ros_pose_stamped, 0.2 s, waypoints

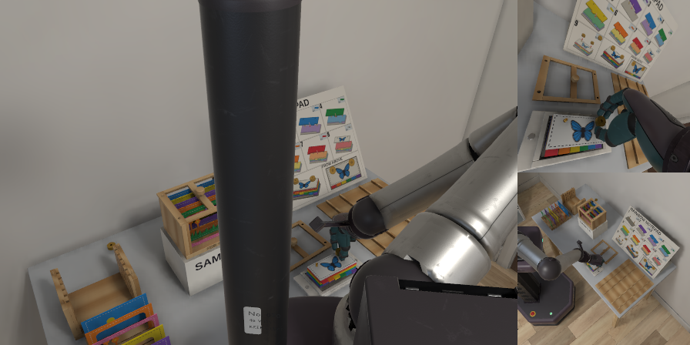R 484 22 52, 1 0 -100, 98 21 0, 20, tips 15 28 124, 24 63 125, 6 65 125, -10 40 66, -21 39 59. Base. Camera -286 121 811, 81 10 -57, 12 -99 -1
pose: {position: {x: 0.4839, y: 0.0217, z: 0.0523}, orientation: {x: 0.627, y: 0.779, z: 0.001, w: 0.003}}
gripper: {position: 0.0205}
thumb: {thumb_x: 0.0146, thumb_y: 0.0281, thumb_z: 0.1241}
index: {index_x: 0.0236, index_y: 0.0626, index_z: 0.1253}
middle: {middle_x: 0.0065, middle_y: 0.0646, middle_z: 0.1251}
ring: {ring_x: -0.0097, ring_y: 0.0403, ring_z: 0.0658}
little: {little_x: -0.0213, little_y: 0.0387, little_z: 0.0595}
base: {forward: 0.0000, left: 0.0000, turn_left: 0.000}

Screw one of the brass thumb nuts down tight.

pose: {position: {x: 0.4838, y: 0.0217, z: 0.0512}, orientation: {x: 0.643, y: 0.766, z: 0.000, w: 0.002}}
gripper: {position: 0.0138}
thumb: {thumb_x: 0.0146, thumb_y: 0.0321, thumb_z: 0.1241}
index: {index_x: 0.0235, index_y: 0.0615, index_z: 0.1251}
middle: {middle_x: 0.0065, middle_y: 0.0597, middle_z: 0.1251}
ring: {ring_x: -0.0097, ring_y: 0.0404, ring_z: 0.0657}
little: {little_x: -0.0207, little_y: 0.0389, little_z: 0.0586}
